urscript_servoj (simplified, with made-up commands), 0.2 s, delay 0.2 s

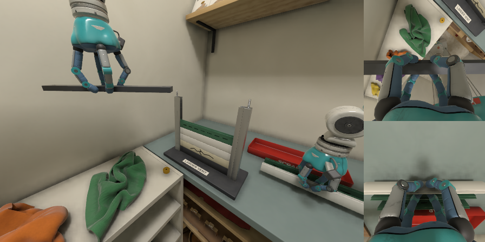R joints 37 82 -68 103 76 -57 42, 362 -468 45, 2 0 -100, 99 -15 2, 11, tips 0 -12 122, 13 0 122, 0 12 122, -12 0 122. L joints 94 37 -70 82 -82 95 1, 495 94 337, 0 -1 -100, 44 -90 1, 36, tips 0 25 122, 25 0 122, 0 -25 122, -24 0 122. Torso joints 512. Base. Head -12 21. Camera 168 -19 365, 91 -19 -36, -20 -98 0
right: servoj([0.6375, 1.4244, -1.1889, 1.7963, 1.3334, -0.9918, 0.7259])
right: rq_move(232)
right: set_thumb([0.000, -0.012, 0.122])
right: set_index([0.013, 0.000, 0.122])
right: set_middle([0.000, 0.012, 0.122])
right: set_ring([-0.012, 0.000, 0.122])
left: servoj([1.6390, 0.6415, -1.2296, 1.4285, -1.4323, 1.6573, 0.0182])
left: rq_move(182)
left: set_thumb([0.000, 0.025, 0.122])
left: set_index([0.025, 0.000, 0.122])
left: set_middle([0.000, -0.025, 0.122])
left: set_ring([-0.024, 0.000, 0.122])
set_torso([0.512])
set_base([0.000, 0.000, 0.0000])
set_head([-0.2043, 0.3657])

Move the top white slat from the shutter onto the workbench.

right: servoj([0.6125, 1.3831, -1.1998, 1.7500, 1.3050, -0.9593, 0.7194])
right: rq_move(255)
right: set_thumb([0.000, 0.005, 0.111])
right: set_index([-0.012, 0.000, 0.105])
right: set_middle([0.000, -0.014, 0.104])
right: set_ring([0.013, 0.000, 0.104])
left: servoj([1.6399, 0.6422, -1.2290, 1.4296, -1.4317, 1.6583, 0.0191])
left: rq_move(211)
left: set_thumb([0.000, 0.004, 0.112])
left: set_index([-0.002, 0.005, 0.107])
left: set_middle([-0.002, 0.001, 0.108])
left: set_ring([0.006, 0.005, 0.105])
